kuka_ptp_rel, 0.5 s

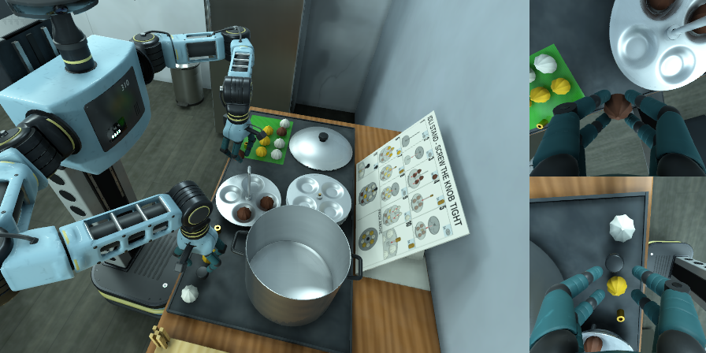R joints 110 60 -115 117 -85 78 53, 425 -234 870, 0 1 -100, -100 -2 0, 38, tips 19 -27 131, 19 27 131, -19 27 131, -19 -27 131. L joints 91 39 -86 114 -87 94 -33, 406 100 915, -1 1 -100, -32 -95 -1, 18, tips 19 17 130, 19 -17 130, -19 -17 130, -19 18 130. Torso joints 620. Base. Camera 630 -539 1556, -14 66 -74, 96 27 5

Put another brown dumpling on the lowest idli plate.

R: PTP_REL {A1 0.19, A2 0.03, A3 0.15, A4 0.15, A5 0.14, A6 0.25, A7 0.11}
R: GRIP(37.9)
L: PTP_REL {A1 -1.54, A2 -17.74, A3 -4.07, A4 -13.55, A5 -3.30, A6 -4.41, A7 -4.50}
L: GRIP(2.3)
SET_torso({t1 -1.6})
